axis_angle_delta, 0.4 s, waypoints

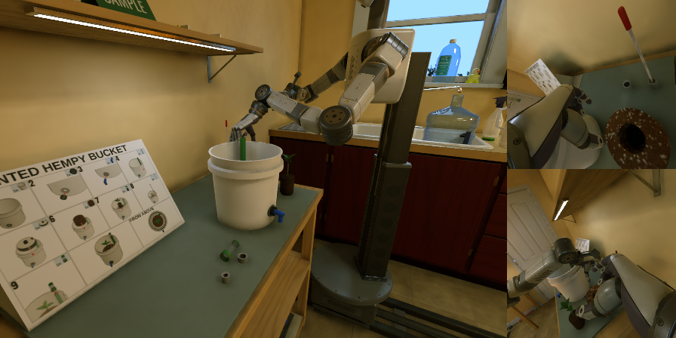R 426 52 342, -18 87 -46, 94 30 18, 55, tips 15 -1 125, 15 94 125, 6 44 74, -10 40 66, -21 39 59. L 571 246 196, -8 12 -99, -94 -35 3, 48, tips 15 -3 124, 15 -90 125, 7 -44 74, -10 -41 66, -21 -39 60. Base. Camera 419 1206 456, 11 -93 -34, -99 -11 1

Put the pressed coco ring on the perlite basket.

right position: 0.0 0.1 0.0; index: 0.0 -0.1 0.0; middle: 0.0 0.0 0.0; ring: 0.0 0.0 0.0; little: 0.0 0.0 0.0
left position: 0.3 -1.8 -6.2; rotation: 0.98 -0.15 0.12 3.6; gripper: 4.8; thumb: 0.0 0.0 0.0; index: 0.0 0.0 0.0; middle: 0.0 0.0 -0.1; ring: 0.0 0.0 -0.1; little: 0.0 0.0 0.0
base: 0.0 0.0 0.0
